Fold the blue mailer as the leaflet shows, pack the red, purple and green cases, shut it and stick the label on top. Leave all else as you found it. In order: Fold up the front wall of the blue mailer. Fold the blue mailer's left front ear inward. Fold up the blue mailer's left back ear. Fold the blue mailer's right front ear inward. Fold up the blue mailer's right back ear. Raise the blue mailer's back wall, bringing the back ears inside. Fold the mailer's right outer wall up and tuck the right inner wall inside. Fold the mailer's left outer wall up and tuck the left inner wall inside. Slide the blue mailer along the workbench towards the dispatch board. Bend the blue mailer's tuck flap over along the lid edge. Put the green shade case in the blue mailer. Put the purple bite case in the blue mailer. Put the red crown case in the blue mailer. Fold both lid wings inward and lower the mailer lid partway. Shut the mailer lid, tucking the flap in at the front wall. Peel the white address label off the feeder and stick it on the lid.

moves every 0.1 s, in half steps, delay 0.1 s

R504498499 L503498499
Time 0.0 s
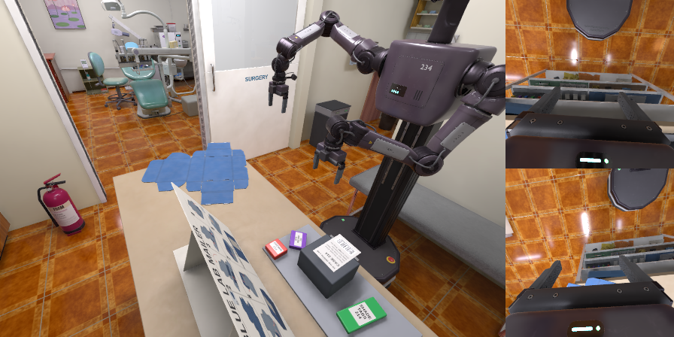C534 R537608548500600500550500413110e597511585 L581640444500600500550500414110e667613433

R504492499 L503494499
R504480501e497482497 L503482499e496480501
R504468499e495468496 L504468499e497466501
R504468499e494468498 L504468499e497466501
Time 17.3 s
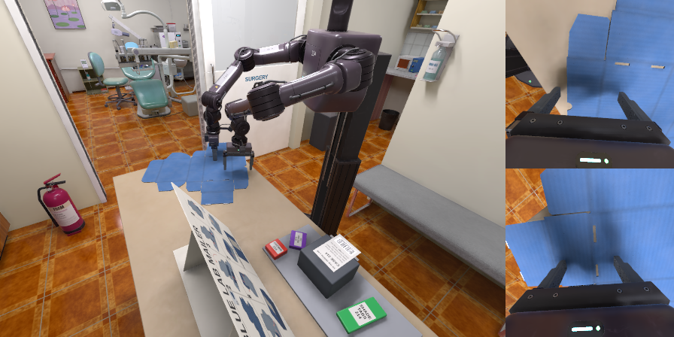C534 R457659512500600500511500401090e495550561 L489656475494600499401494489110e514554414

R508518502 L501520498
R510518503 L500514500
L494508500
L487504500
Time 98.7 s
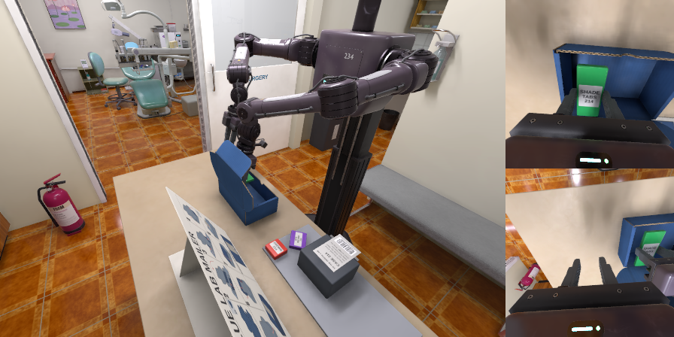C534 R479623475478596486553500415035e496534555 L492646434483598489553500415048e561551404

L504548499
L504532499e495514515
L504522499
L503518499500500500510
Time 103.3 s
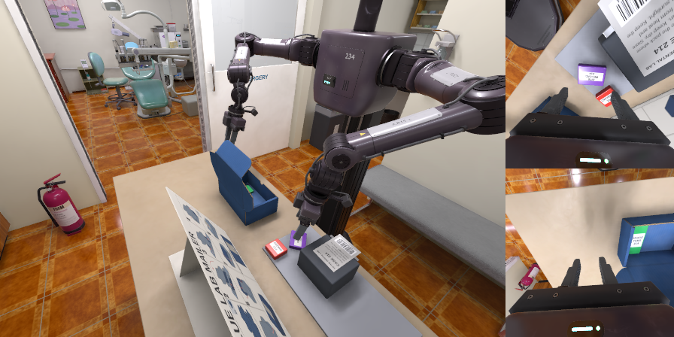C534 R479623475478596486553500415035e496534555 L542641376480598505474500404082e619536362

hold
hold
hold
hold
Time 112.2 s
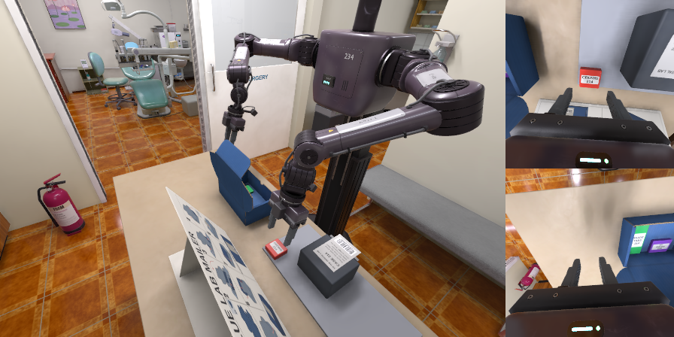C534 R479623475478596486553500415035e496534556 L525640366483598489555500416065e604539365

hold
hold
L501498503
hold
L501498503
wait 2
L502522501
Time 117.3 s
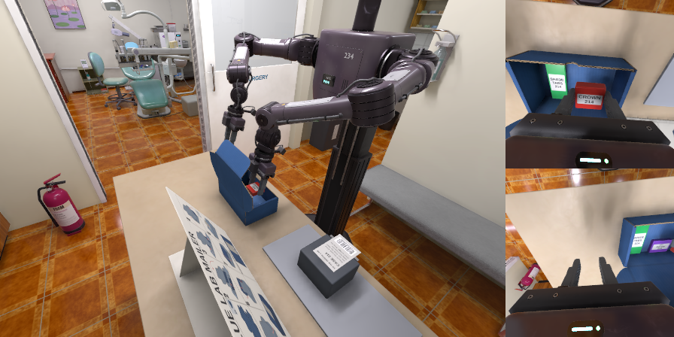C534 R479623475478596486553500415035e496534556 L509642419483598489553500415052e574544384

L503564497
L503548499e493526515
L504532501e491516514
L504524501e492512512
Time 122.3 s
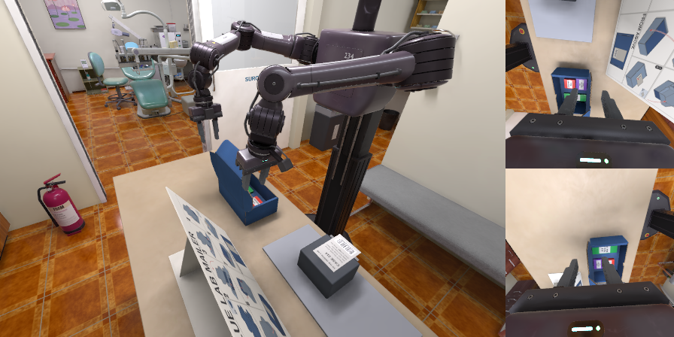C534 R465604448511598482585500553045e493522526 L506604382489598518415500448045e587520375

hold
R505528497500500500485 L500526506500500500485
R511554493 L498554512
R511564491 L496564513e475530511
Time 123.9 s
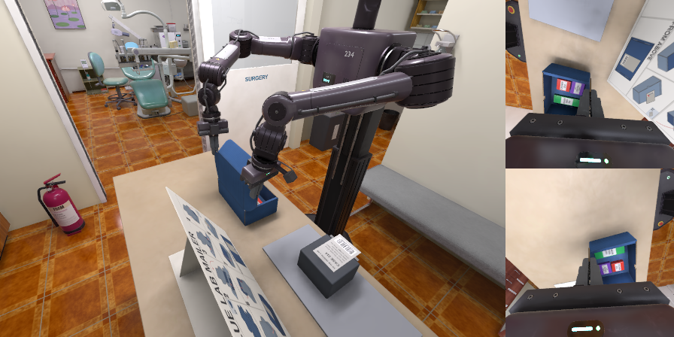C534 R470619447503598478596503527002e492531532 L508619387482598512434497425002e592529370

R524500503495548503500 L515500519500454506500
R525502502495546503500 L512502521500454506500
R525502500492546504500 L512502523501454509500
R527504500492546504500e500510506 L511502525501454509500e507512498
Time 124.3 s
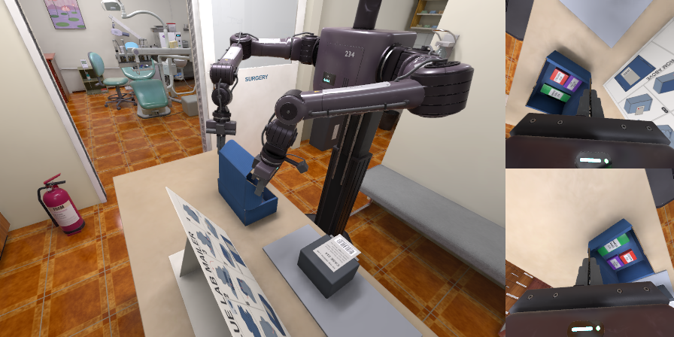C534 R475619448492597475599506490002e492534537 L510619391475597504464494407002e597532368

R528502498492544504500e501508498 L511502525501454509500e500510500
R526502498491544503500e500510494 L511504525501456511500e496512499
R524504497491546503500 L509504524501456511500
R525506495489544503500 L507506525503456511500
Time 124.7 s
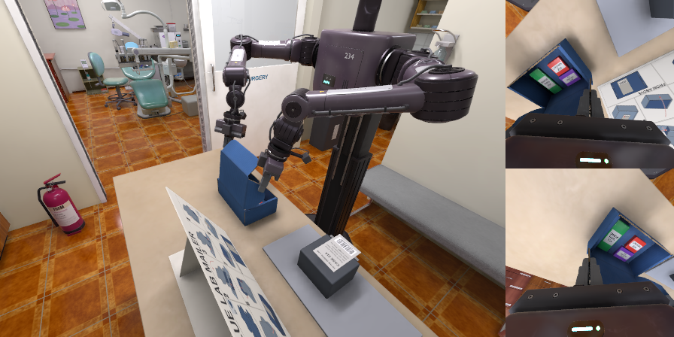C534 R480620448479594474589507456002e492536538 L513620396468594493500492400002e598534368

R523506495489544503500 L505506525502456513500
R523506493488544505500 L505508525502456513500
R523506493486544506500 L505508525501456515500
R525510493482540509500 L509512524500460521500
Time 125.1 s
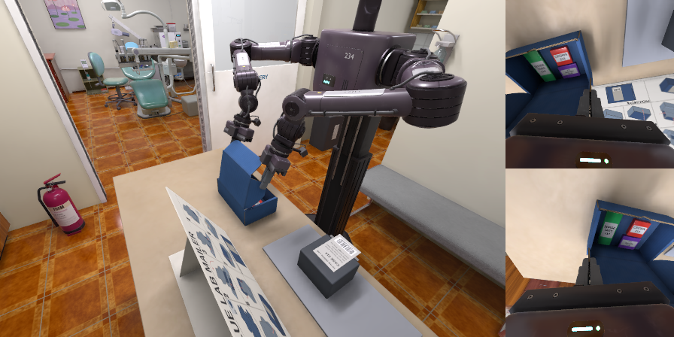C534 R485622446467591474569504427002e492540534 L513622401463591482535495406002e594538369

R526516498478534516500e502520482 L512516523495466528500e485520508
R530524503476522524500 L513524519489474534500e491534508
R527528508477514533500e505542497 L515532517484484537500e505556506
R523532507479506533500e510550509 L517534514481492534500e511550504
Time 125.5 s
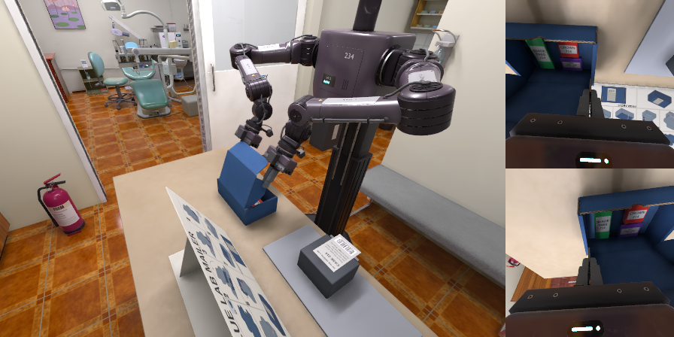C534 R489625446452582468553498415002e492544534 L515625405450581471552501414002e594542369

R520532504483502532500 L515534511482494530500e489516507
R519532506484502531500 L513536512483496528500e454482519
R515532507486500529500e499464411 L510534509483498526500e425468539
R507522504493500523500e505486432 L508526502486500517500e438486537
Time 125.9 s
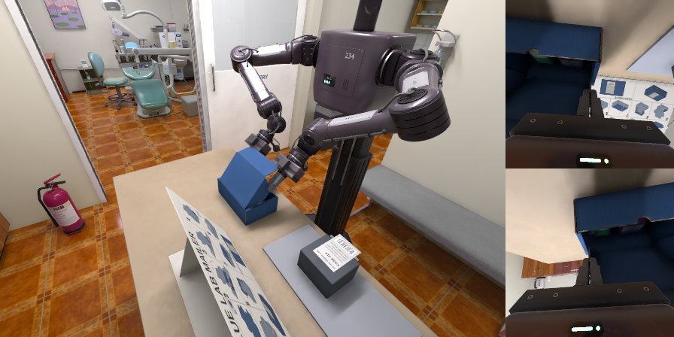C534 R494632448431557456551497414002e493541523 L519632408430557457554502416002e586541374

L504514501494500505500e481504515
Le506510495
L503506499503498499500
R501502503503500499500
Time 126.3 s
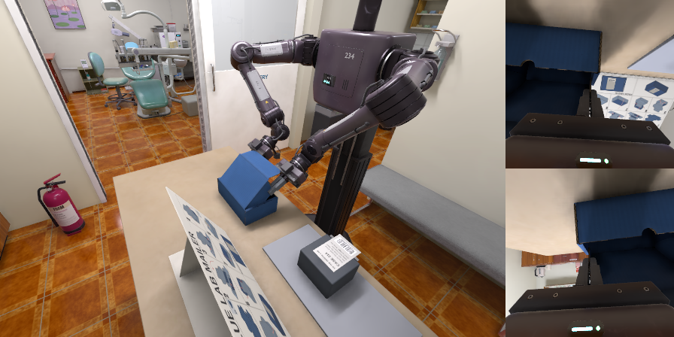C534 R494634449427551454552498415002e493541519 L520634408427550455553501415002e582539377

R501502503
hold
L502498501500500500500
hold
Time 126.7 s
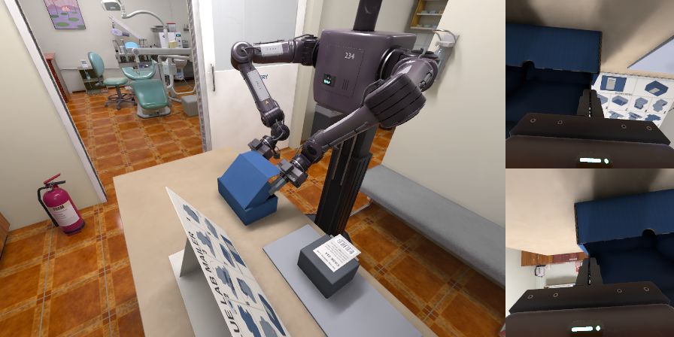C534 R494634449427550454552498415002e493540518 L520634408426550454553501415002e582540377

hold
hold
hold
L502498501500500500500
hold
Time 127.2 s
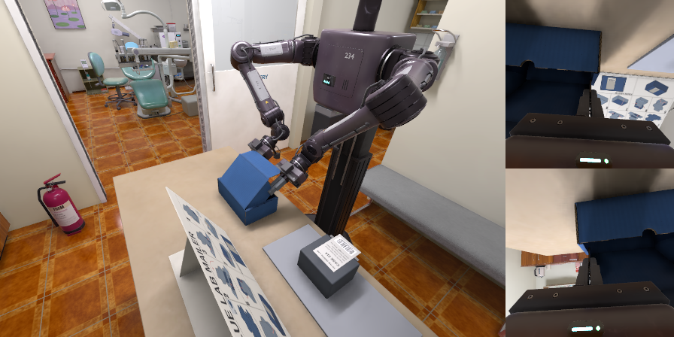C534 R494634449427551454552498415002e493540519 L520634408427551454553500415002e582540377

hold
hold
L502500501502500501524
hold
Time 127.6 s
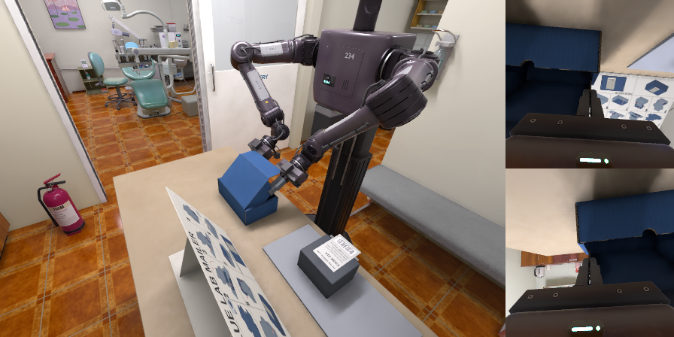C534 R494634449427551454552499415002e493540519 L520634408427550454553500415002e582540377

hold
hold
hold
hold
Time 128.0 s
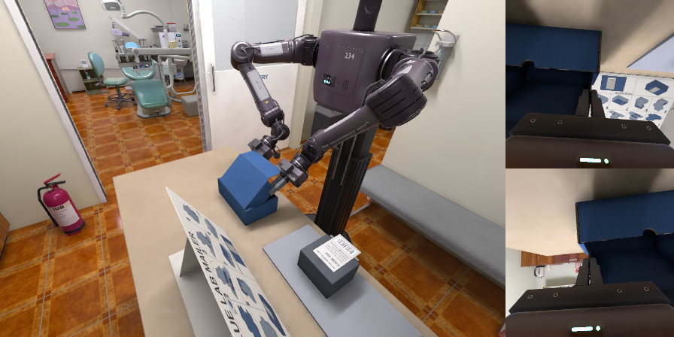C534 R494634449427551455552499415002e493541520 L520634408427551455552500415019e582540377

hold
hold
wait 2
L505498504500498500500
L517494512503498499500
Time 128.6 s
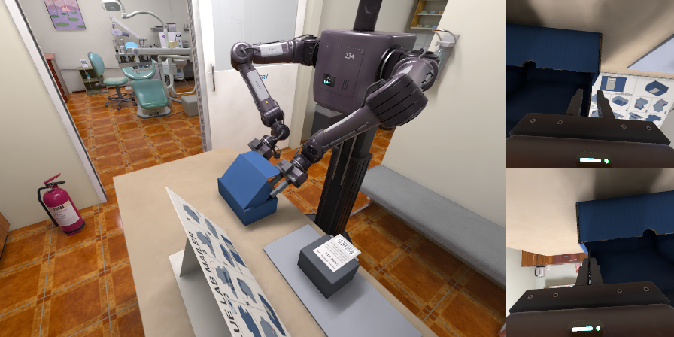C534 R494634449427551455552499415002e493541520 L520634408427551455553500415026e583540376

L530488518501498496500
L533484521
L534482511501500496500
L536486480504500495500
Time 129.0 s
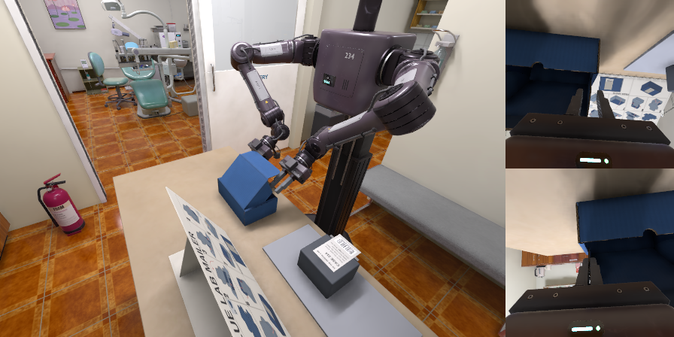C534 R494634449427551455552499415002e493541520 L525632411428553454554500416026e587543374

L537492451503502490500
L529496442504506482500
L516496449503512471540e579468464
L502498461500524460540e606510458
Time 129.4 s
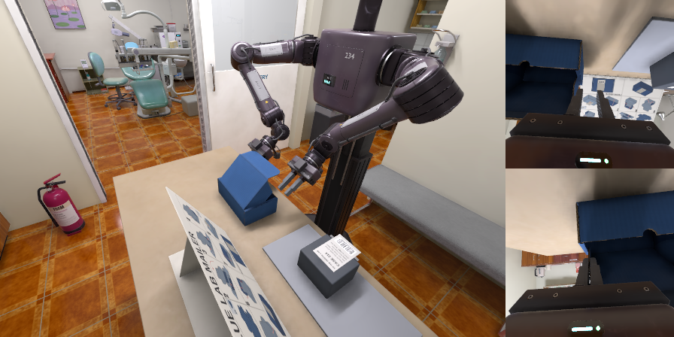C534 R494634449427551455552499415002e493541520 L532630402433562459550497414026e599531367

L493498464499532451540e586524473
L491498463500532448540
L488498471499534449540
L481500486501542458540
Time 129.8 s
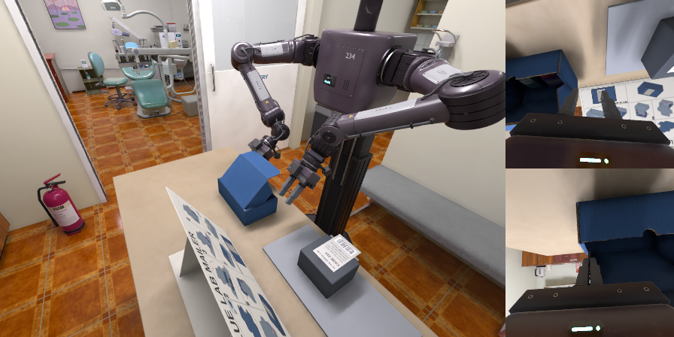C534 R494634449427551455552499414002e493541520 L531630394449581471529484406050e610533364

L478506497505550470500
L476510503509556478500
L475510507510558480500e472488510
L476510509509560480500
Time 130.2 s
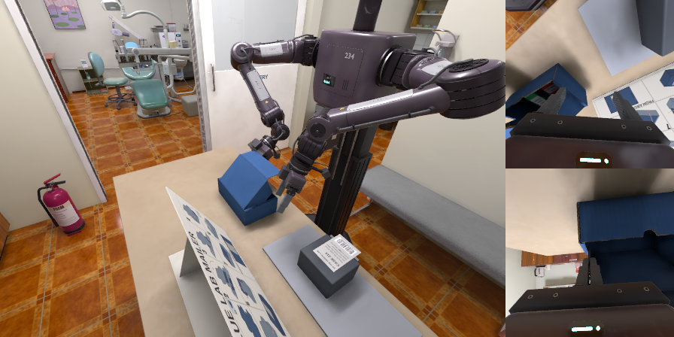C534 R494634449427551455552499415002e493541520 L526631392465594493482486403090e606528365

L475510513508560482500
L476514517509558484500
L476518524510560488500
L477520533509560499500
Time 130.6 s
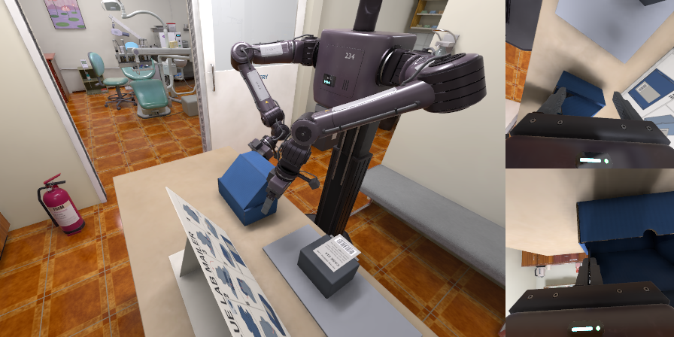C534 R494634449427551455552499415002e493541520 L520634394480597513439498421090e595528369

L480522536509554505500e465526516
L488526525505536504500
R502500501500500500524 L494530513503516503500
L499532504501506503500
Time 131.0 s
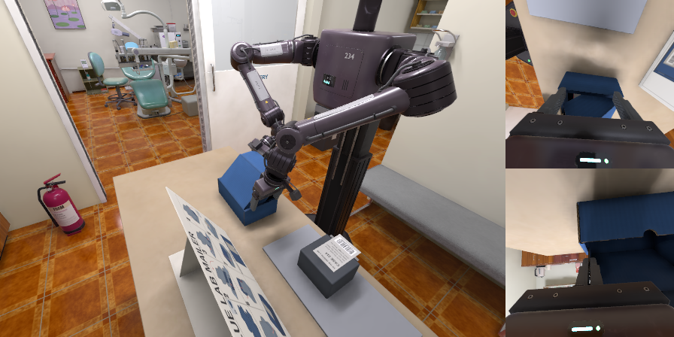C534 R494634449427551455552499415002e493541520 L516640400485596524416500445090e589533372

R501500503 L502528501
L504522499
R504498501
R513492504501500498500
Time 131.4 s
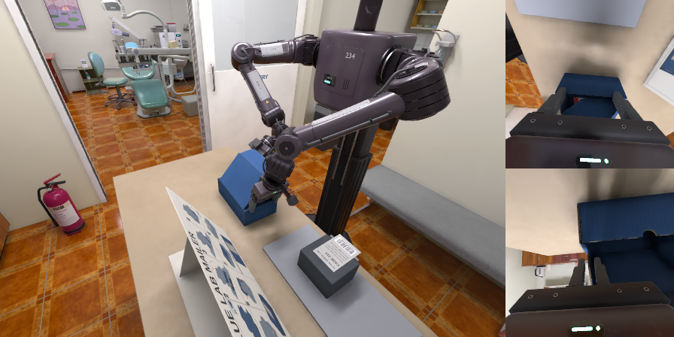C534 R495634449427551455552499415026e493541520 L515642400484595526415500447090e589534372

R525484512503498499500
R532482517503496499500
R522482522503498497500
R494488540504500495500
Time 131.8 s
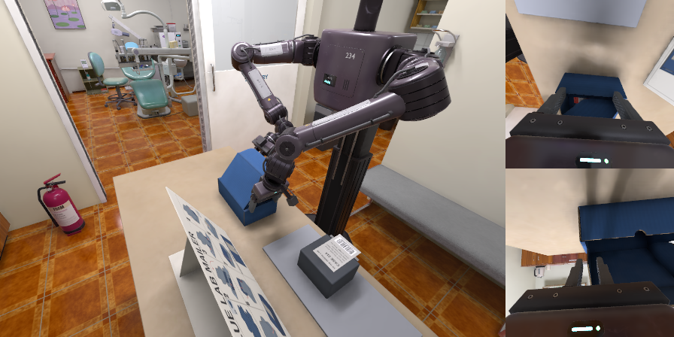C534 R500632452428553454553499415026e493542523 L515642400484595527415500447090e589534372

R470490555507498492500
R463480549515492492500
R470470535525484493500
R481460515535474494500e509494597
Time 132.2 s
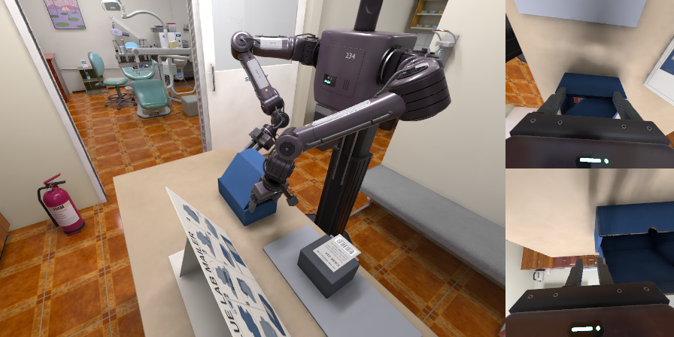C534 R495627462433561457557505418026e492529538 L515642401484595527415500447090e589534372

R485450501541466496500e510500573
R487446496547464496500e507482519
R490448491549462497524
R497458478546458494500
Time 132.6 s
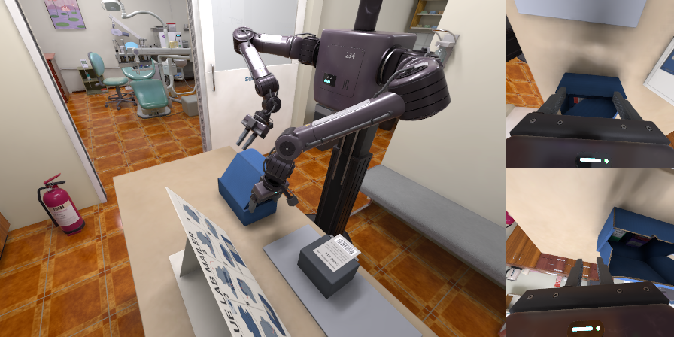C534 R492616463446576463577526441026e494525545 L515642401483595527415500447090e589534372

R506468466541452490500
R513476458540450487500 L504522499
R517482453538450487500
R518486451538450487500e505468424
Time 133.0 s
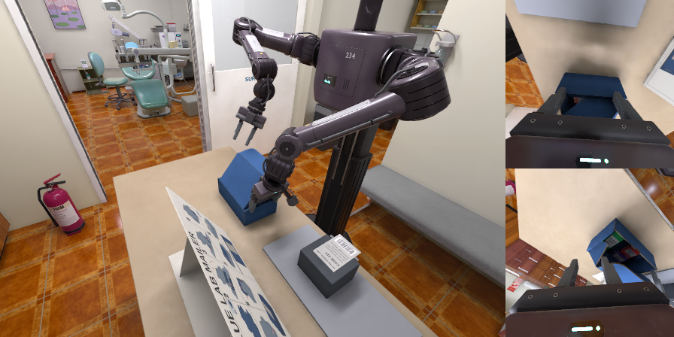C534 R494610455464589473593532483050e494517535 L515642401483595527415500447090e589534372

R518490451538452487500e510470415
R521498446533456475500e511488411
R527510441531462462500e513506407
R530518438529466455500e519520393
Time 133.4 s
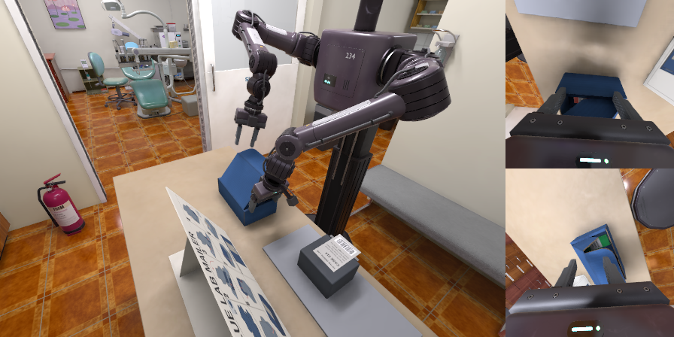C534 R498608443486599490596516524050e497514516 L515642401483595527415500447090e589534372

R535522438528468452500e537518377
R532522445524472457500e555510375
R525518455520476464500e567512381
R520516464517480468500
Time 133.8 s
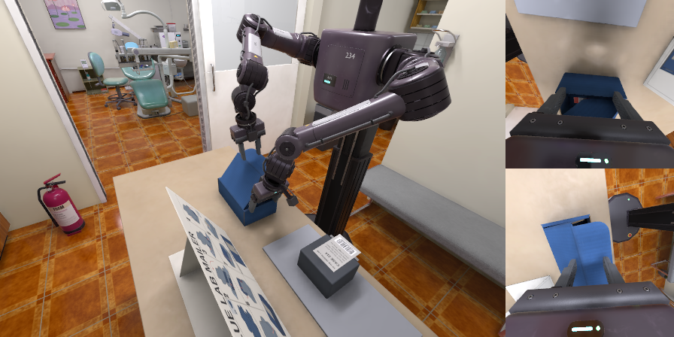C534 R506613431520597511586477545050e508517489 L515642401483595527415500447090e589534372

R518520476509488480500
R516526488502496492500
R506520500
hold
